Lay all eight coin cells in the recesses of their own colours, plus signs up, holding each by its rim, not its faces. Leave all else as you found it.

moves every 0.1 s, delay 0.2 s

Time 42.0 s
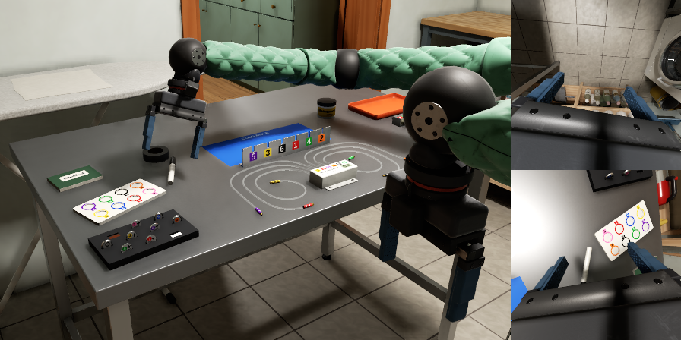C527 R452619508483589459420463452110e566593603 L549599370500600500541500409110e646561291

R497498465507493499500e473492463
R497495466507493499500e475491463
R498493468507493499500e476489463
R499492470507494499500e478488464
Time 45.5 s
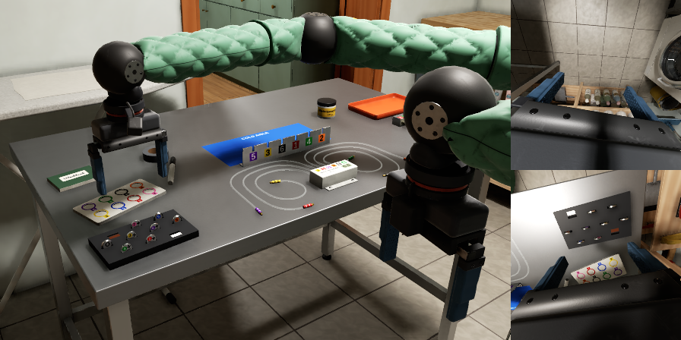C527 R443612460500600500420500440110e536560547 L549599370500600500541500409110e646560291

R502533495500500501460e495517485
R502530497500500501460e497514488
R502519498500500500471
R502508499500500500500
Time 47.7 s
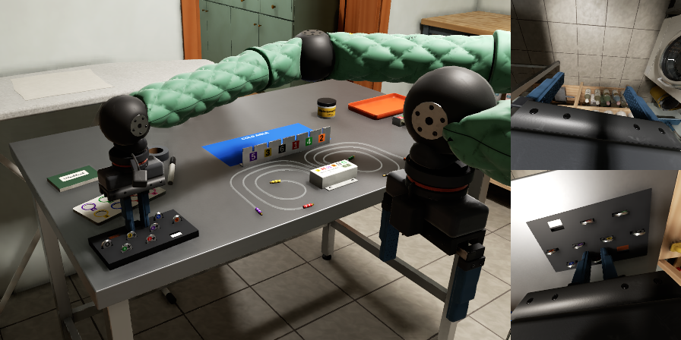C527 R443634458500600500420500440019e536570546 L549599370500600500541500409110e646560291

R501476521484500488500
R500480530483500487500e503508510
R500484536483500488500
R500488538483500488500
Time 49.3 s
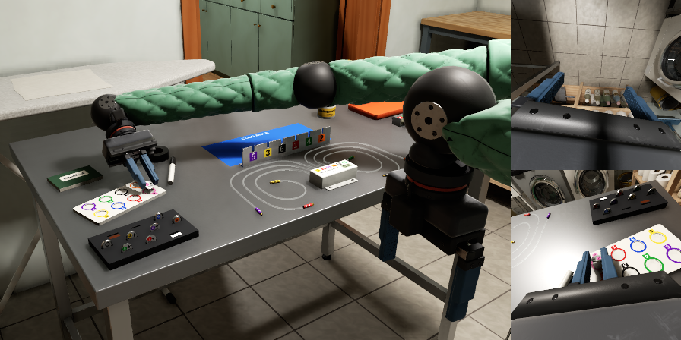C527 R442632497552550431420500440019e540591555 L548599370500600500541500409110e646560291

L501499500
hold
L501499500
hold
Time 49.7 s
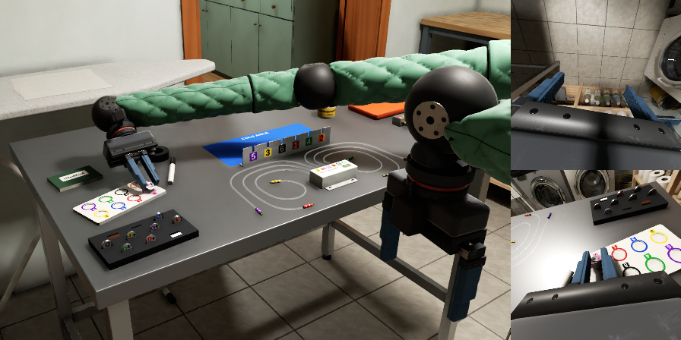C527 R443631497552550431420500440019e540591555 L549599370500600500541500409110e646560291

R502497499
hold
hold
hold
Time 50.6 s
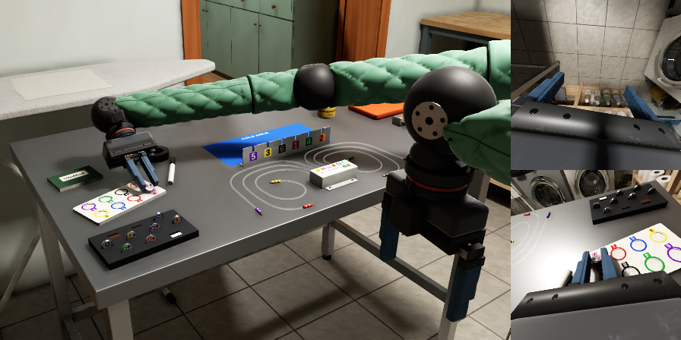C527 R442632497552550431420500440019e540591554 L549599370500600500541500409110e646561291

hold
hold
R503496498501500501500
R503489494507500505500
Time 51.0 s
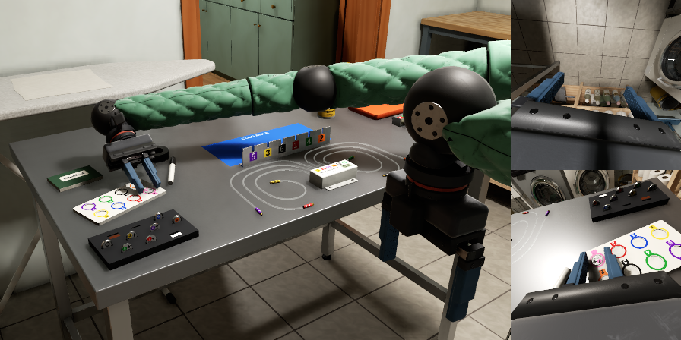C527 R442634497552550431420500440030e539592553 L549599371500600500541500409110e646561291

R505480488513500510500
R508475479516500513500
R510479470517500513500e499479504
R511483462517500513500e495480495
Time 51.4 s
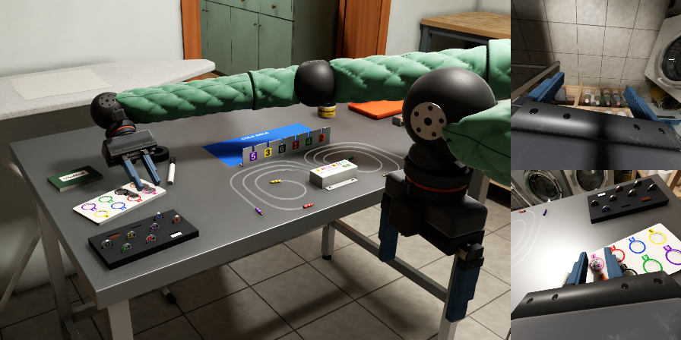C527 R442630495549559436420500440030e541588559 L548599371500600500541500409110e646561291

R510488462516500513500e494481490
R511491461516500513500 L501499499
R512493461517500513500
R512497461517500512500 L502498500
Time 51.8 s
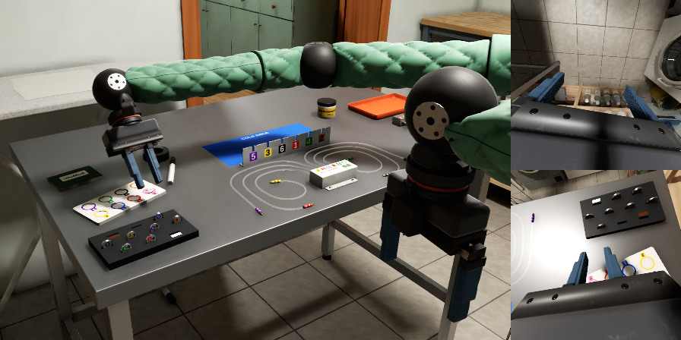C527 R446624481536580452420500440030e541579564 L549599370500600500541500409110e646561291

R511500461516500512500
R511505463516500513500
R509507469516500513500e491489471 L501499499
R507511478517500513500
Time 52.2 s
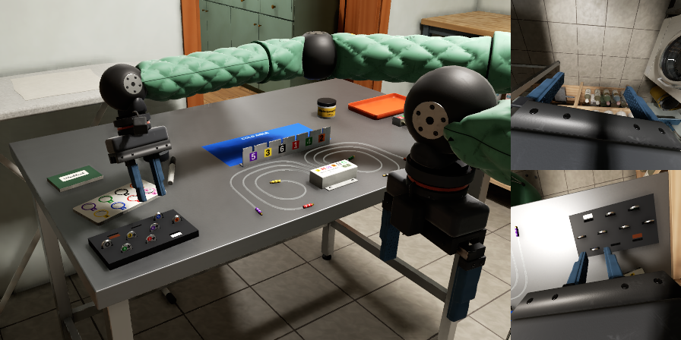C527 R450623465520594474420500440030e539572559 L549599371500600500541500409110e646561291

R505511486516500512500
R503508495510500508500
hold
hold
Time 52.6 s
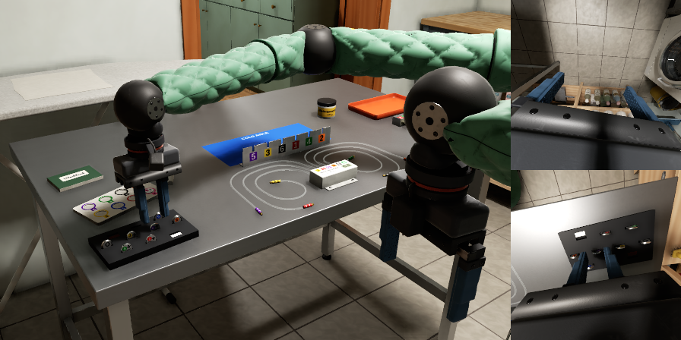C527 R453628455503600497420500440030e537567552 L549599370500600500541500409110e646561291

hold
hold
hold
R502499500
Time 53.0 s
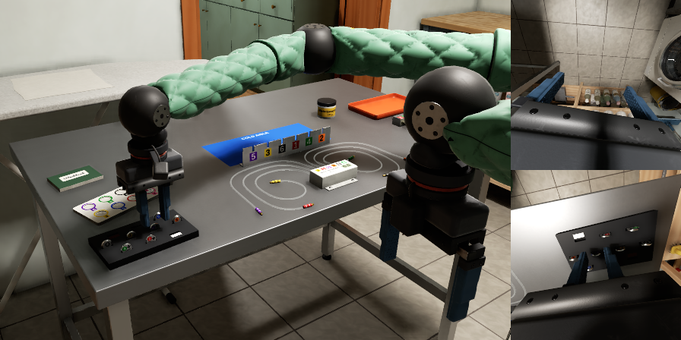C527 R453629455500600500420500440030e537567551 L549599370500600500541500409110e646561291

hold
hold
hold
R502505499
R502512499
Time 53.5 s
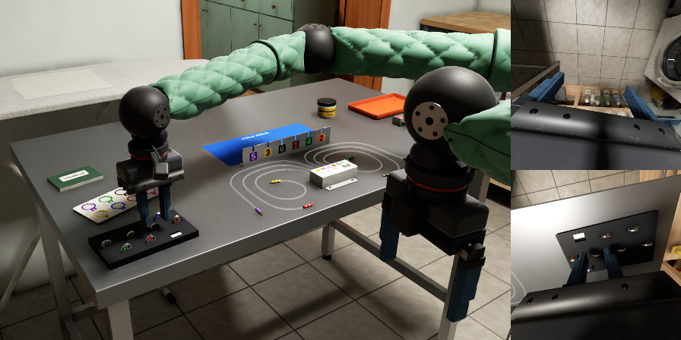C527 R453629455500600500420500440030e537567551 L549599370500600500541500409110e646561291

R502513500
R501506500
hold
hold
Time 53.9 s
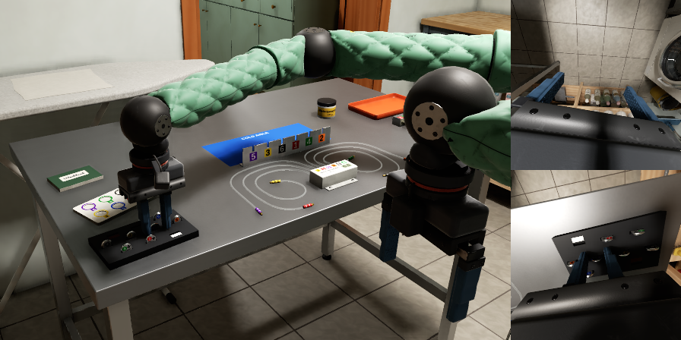C527 R453634455500600500420500440030e537569551 L549599370500600500541500409110e646561291

R501498500500500500486
R501498500
hold
hold
R502497499
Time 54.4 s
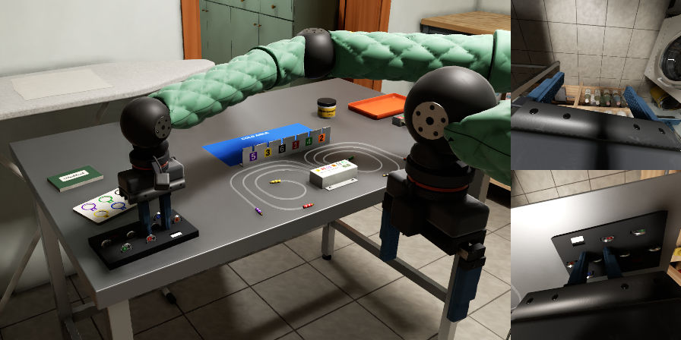C527 R453634455500600500420500440019e537570551 L549599370500600500541500409110e646561291

R502493499
R501487500499501500500
R497480502493504498500
R491477505487507495500e500503501
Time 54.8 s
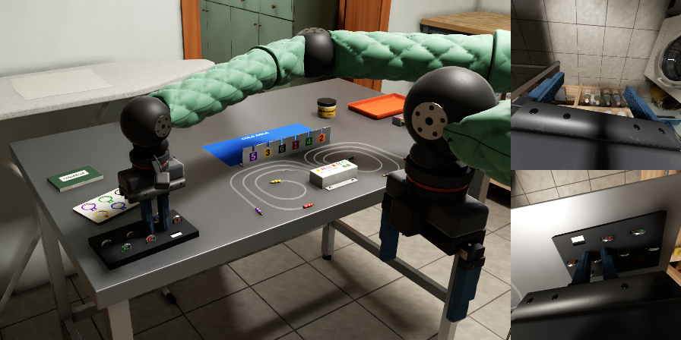C527 R453633455500600500420500440019e537569551 L549599370500600500541500409110e646561291

R482477511483509494500
R475480516483509494500
R471485519483509493500
R470489518482510493500
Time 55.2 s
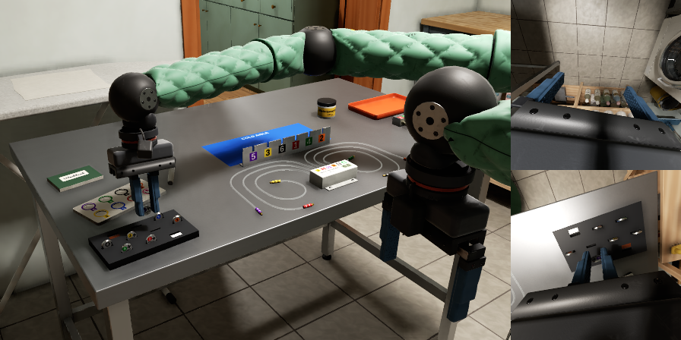C527 R448625458506598481414495449019e538569555 L549599370500600500541500409110e646561291

R468492519482510494500
R468496520483509494500
R469498519483509494500e494514476
R469501519482510494500
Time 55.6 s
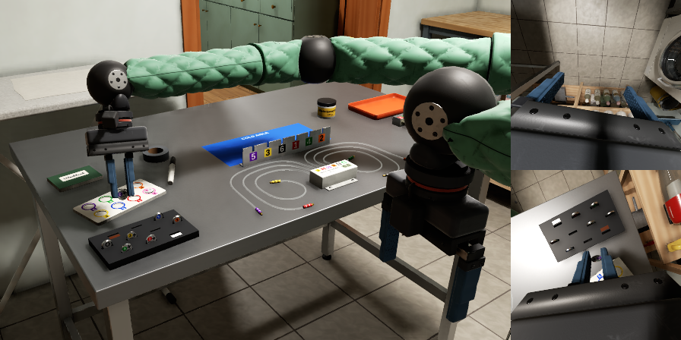C527 R434621466511589457408493462019e538574556 L549599370500600500541500409110e646561291

R470503519482510495500
R471508519482510494500
R477513516483509494500
R483517512484509494500
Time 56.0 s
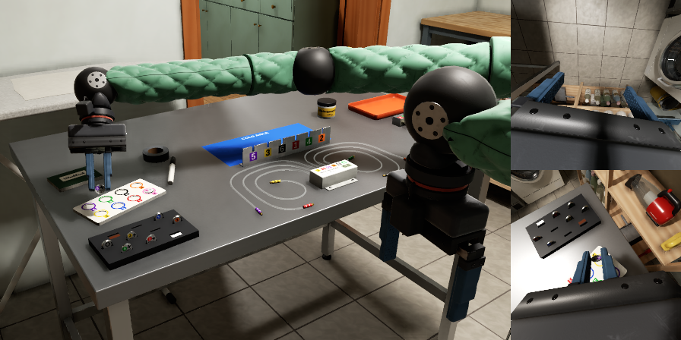C527 R421623474511574434403493477019e537580551 L549599370500600500541500409110e646561291

R491517508483509494500
R498514504484509495500
R503508502490506497500
hold
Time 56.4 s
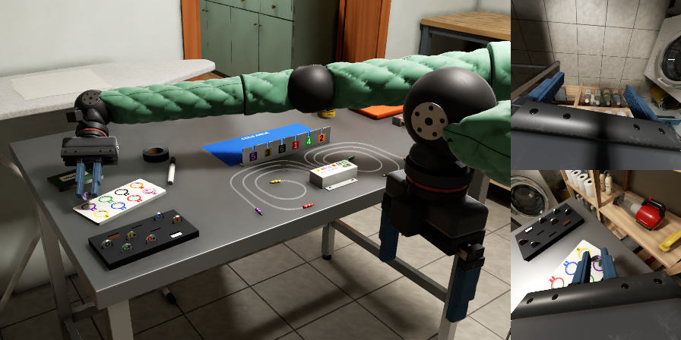C527 R413630479507555417400499490019e536588540 L548599370500600500541500409110e646561291

R505496497
hold
hold
R504500500
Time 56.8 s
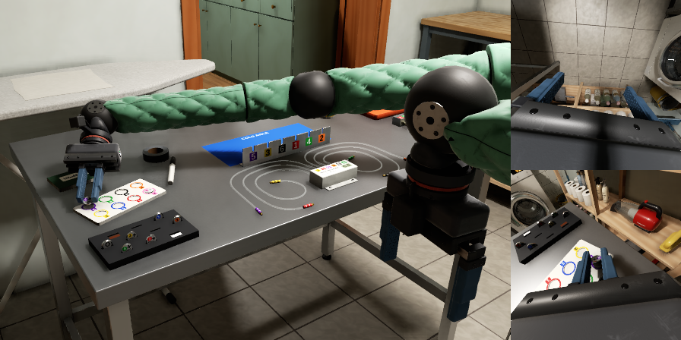C527 R413631480505550414400500494019e537592541 L549599370500600500541500409110e646561291

R505503500
R505503499
R505501500500500500511
hold
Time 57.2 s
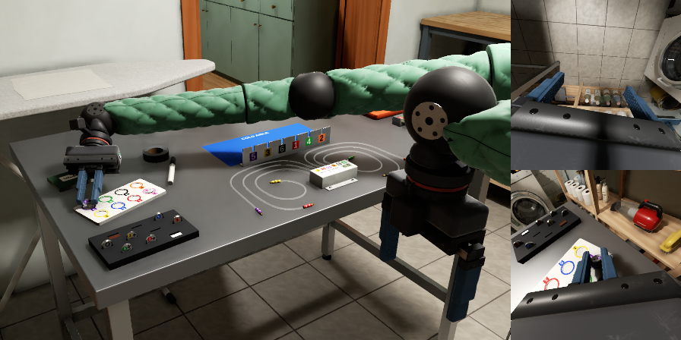C527 R413633480505550414400500494019e536592540 L549599370500600500541500409110e646561291

hold
hold
R507496499501500500500
R508489497507497503500
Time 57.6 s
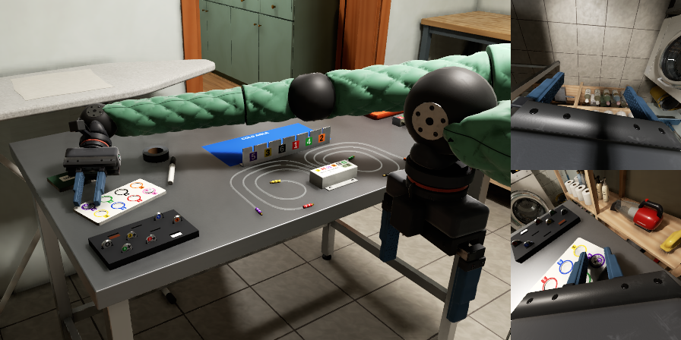C527 R412634479506550414400500494030e536592538 L549599370500600500541500409110e646561291

R511482493513493505500
R516477486517491507500
R521479480518491507500e497479498
R524483478518491507500e498480499
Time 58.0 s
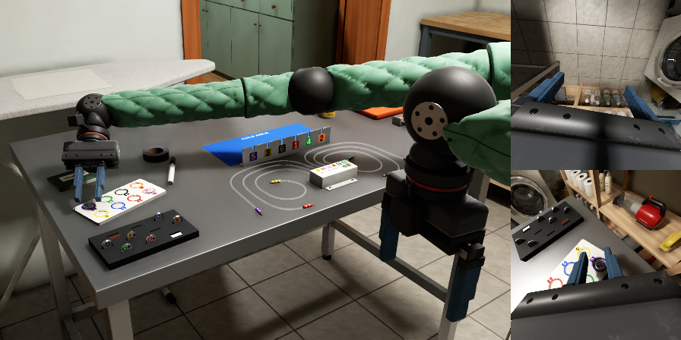C527 R414630478508560420401497487030e536589541 L549599370500600500541500409110e646561291

R525487476517491506500e497481493
R526491475518490506500
R525492474518490507500
R526494473518490507500
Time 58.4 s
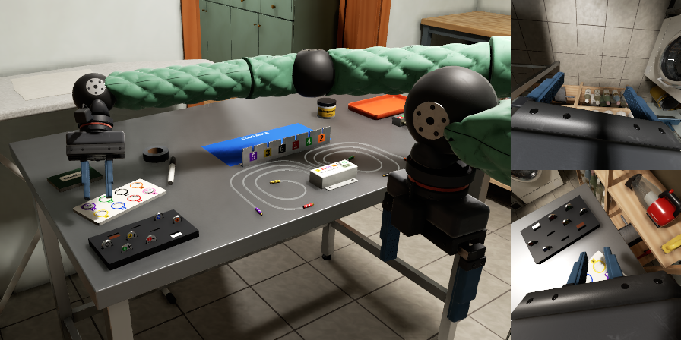C527 R423624468511579439404493473030e537581548 L549599370500600500541500409110e646561291

R526497475517491506500
R526499475517491506500
R526502475517491506500
R524505477518490506500e494489473
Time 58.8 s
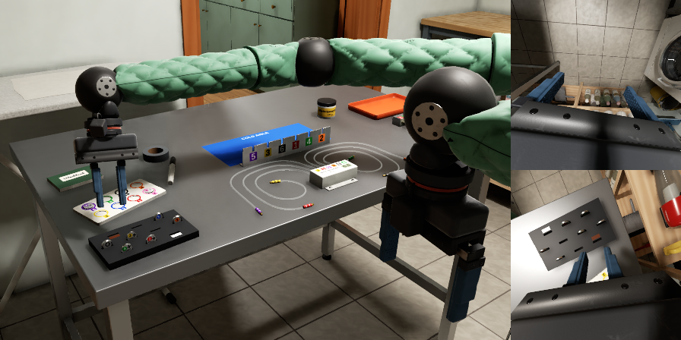C527 R433623458509592463409493459030e536574548 L549599370500600500541500409110e646561291

R521508480518490506500e494491471
R515510486517490507500e494493469
R510511492516491506500
R505507498511495504500
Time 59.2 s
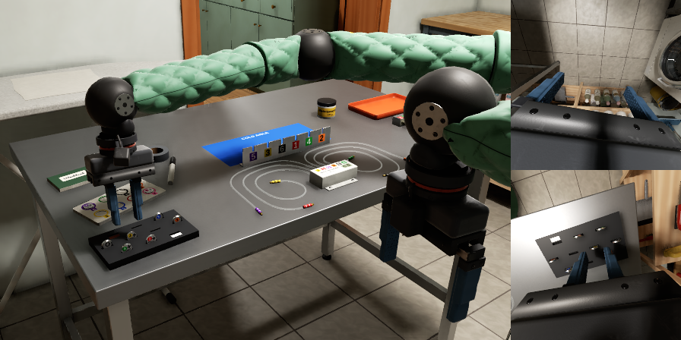C527 R442626449504599487416497445030e535568542 L549599370500600500541500409110e646561291

hold
hold
hold
R502506500 L501499500
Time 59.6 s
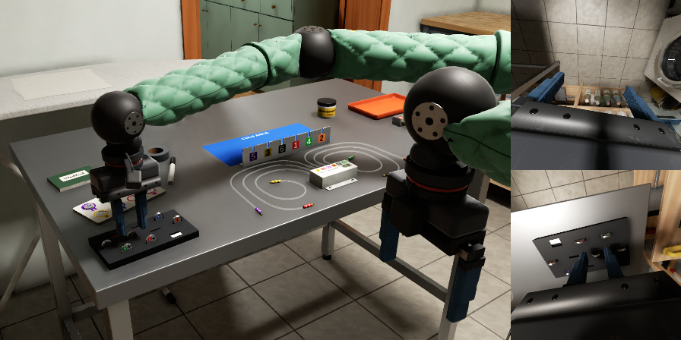C527 R443629448500600500420500440030e534566538 L549599370500600500541500409110e646561291

R502513499
R502513500
R501507500
L502498500
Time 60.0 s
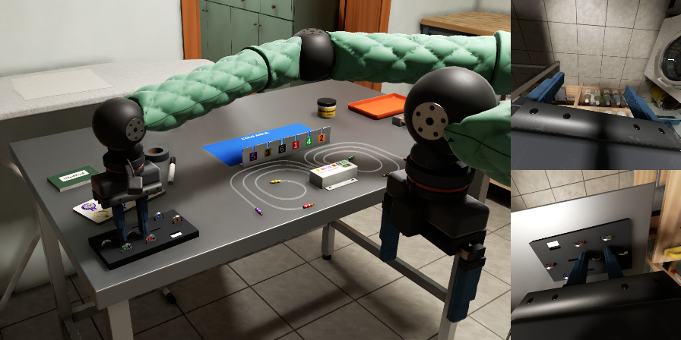C527 R444633447500600500420500440030e534567538 L549599370500600500541500409110e646561291

hold
R502498500500500500486
hold
hold
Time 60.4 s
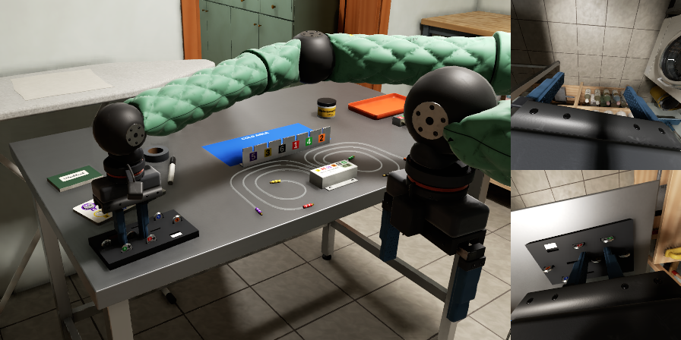C527 R444634448500600500420500440030e534569538 L549599370500600500541500409110e646561291

hold
R501497500
R501492500
R501487500499501500500
R499482501493504498500
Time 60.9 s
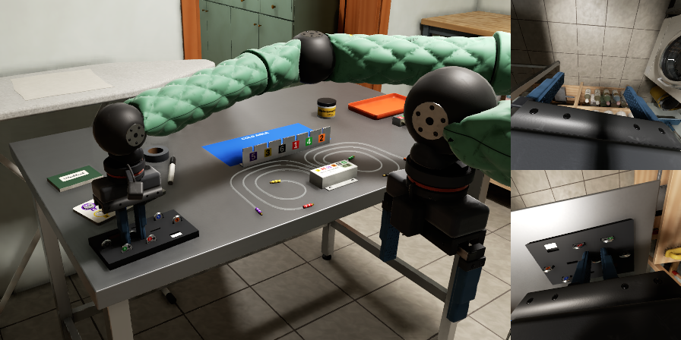C527 R444634448500600500420500440019e534569538 L549599370500600500541500409110e646561291

R497479504487507495500
R492479510483509494500e501509506
R488479515482509494500e501508507
R484483519482509494500
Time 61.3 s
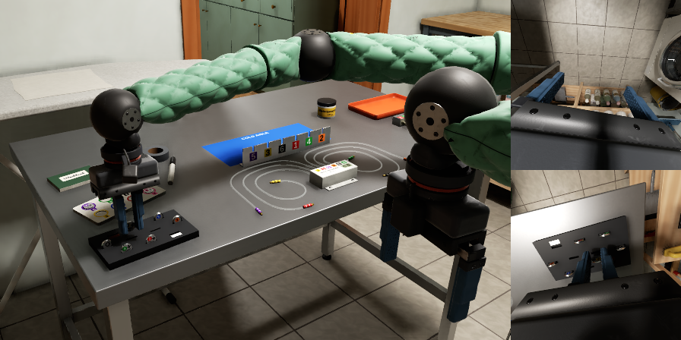C527 R443628448503600491417498444019e535568541 L549599370500600500541500409110e646561291

R483488520483509493500 L501499500
R482493521482510493500
R482495521482510494500
R482499522483509494500
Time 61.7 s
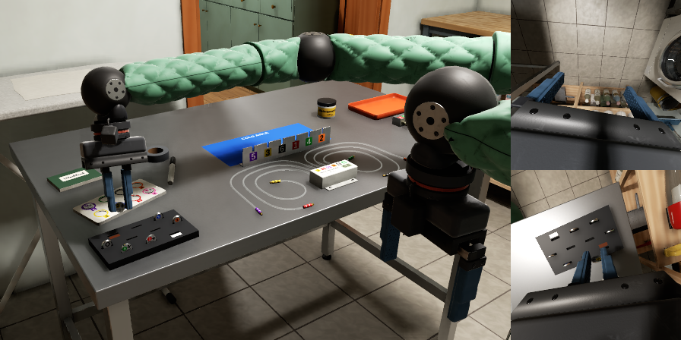C527 R436622456509593466410493457019e536572548 L549599370500600500541500409110e646561291

R482501522483509494500
R483506520482510494500
R485511519483510494500
R488515515483509494500e501524488
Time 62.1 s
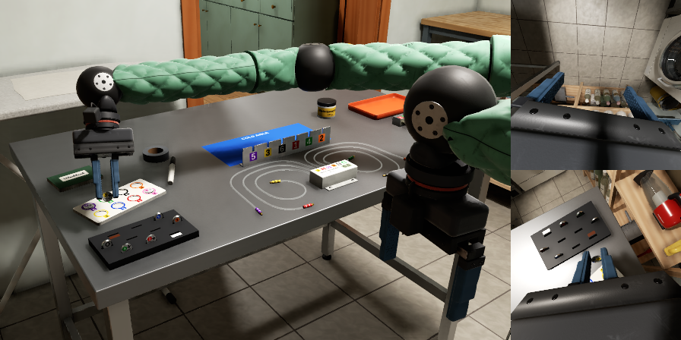C527 R428622465511581442404493471019e537579552 L549599370500600500541500409110e646561291

R491516511483509494500
R495514507482510494500
R498511503484509495500
R500506502490506497500
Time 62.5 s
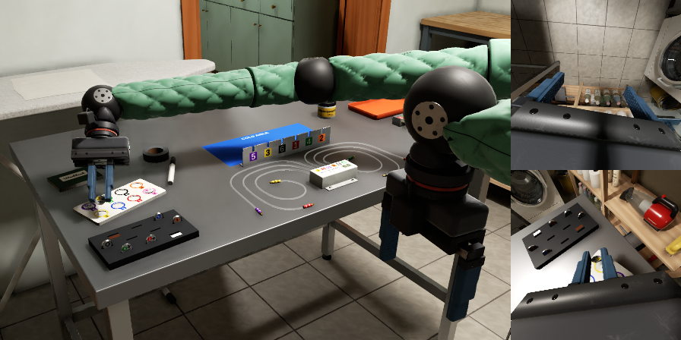C527 R422628472509563423401496486019e539588553 L549599370500600500541500409110e646561291

hold
R502497500
hold
hold
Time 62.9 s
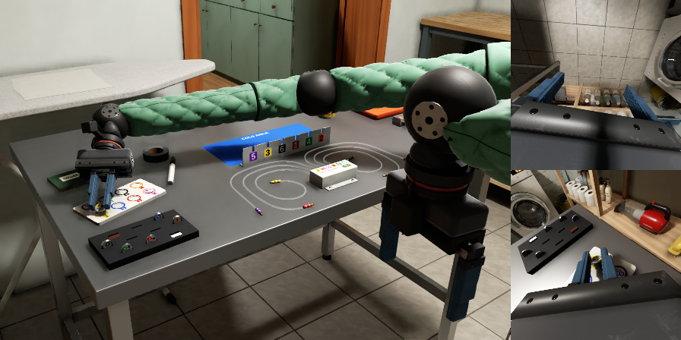C527 R421632473504550414400500495019e541595556 L549599370500600500541500409110e646561291

hold
R502501499
R502504498
R502504498
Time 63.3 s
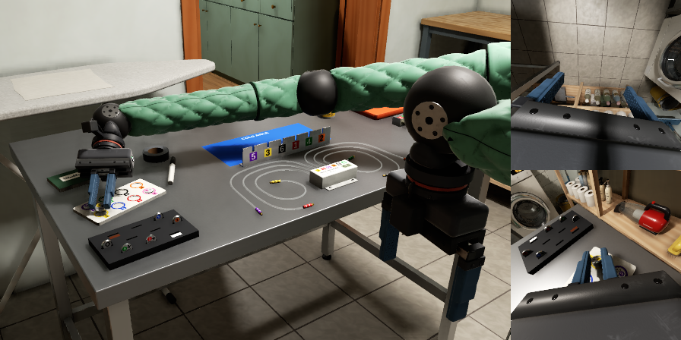C527 R421631473504550414400500495019e541595556 L549599371500600500541500409110e646561291

R502501499500500500511
R502499500
hold
hold
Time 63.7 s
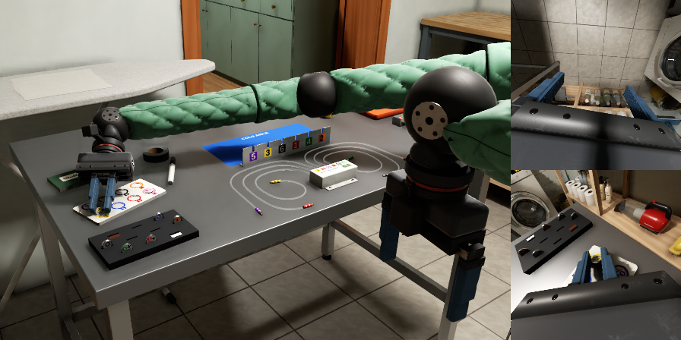C527 R421634472504550414400500495027e541596556 L549599370500600500541500409110e646561291

R502496499501499501500
R505490497507496503500
R509482494513493505500
R515477488517491506500
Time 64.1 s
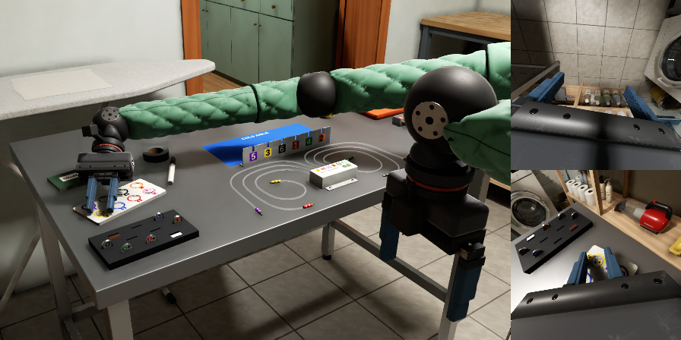C527 R421633472505551414400499494030e541596556 L549599370500600500541500409110e646561291

R520479484518491506500e493474488
R523484481517491506500e493476488
R525487479517490507500
R527490477518490507500
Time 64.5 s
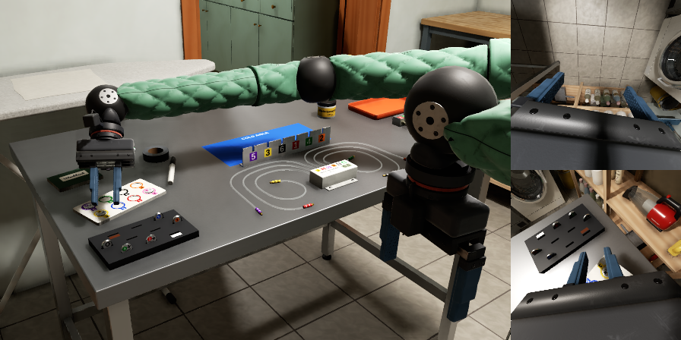C527 R427626467509570429402494481030e540587556 L549599370500600500541500409110e646561291

R527493478518491506500
R527495478518491506500
R528496477518490506500
R527498478518490506500
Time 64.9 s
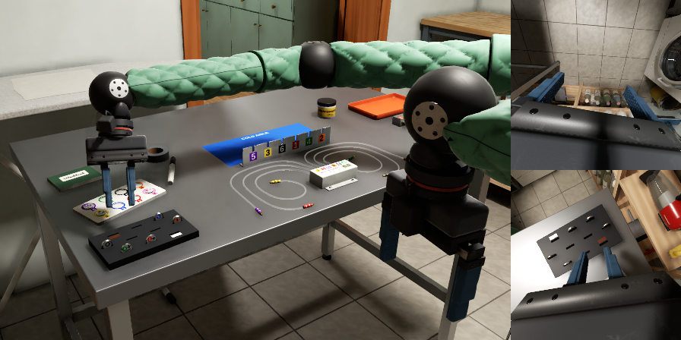C527 R437623458510586451406492467030e539578556 L549599370500600500541500409110e646561291

R527501479517490506500e493487475
R524505481517491506500e493488473
R522509483517491506500e493492471
R516512487518490506500e493494467
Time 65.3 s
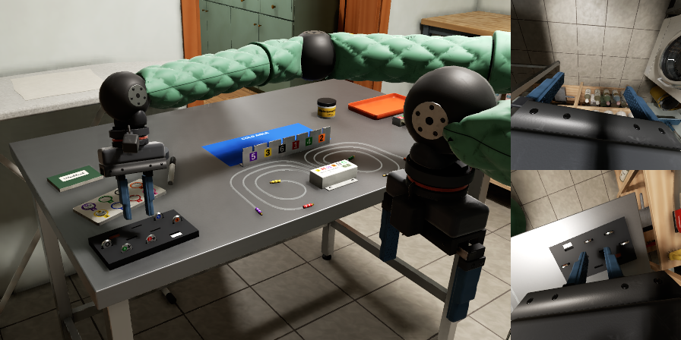C527 R448624449507596475413494452030e537571552 L549599370500600500541500409110e646561291

R509512493516491506500
R504505497510495504500
R502501500504498502500
R502498501
